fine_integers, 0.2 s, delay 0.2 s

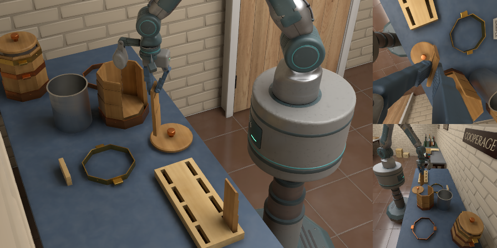R 499 -73 252, 0 1 -100, 94 -33 0, 8. Base. Camera 607 1327 1247, -12 -77 -63, -99 16 -1
49895,-7301,25244,-25558,-18173,-102,814,0,0,0

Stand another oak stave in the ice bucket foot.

51923,-18593,23596,-26587,-16857,-72,25,5,-15,0
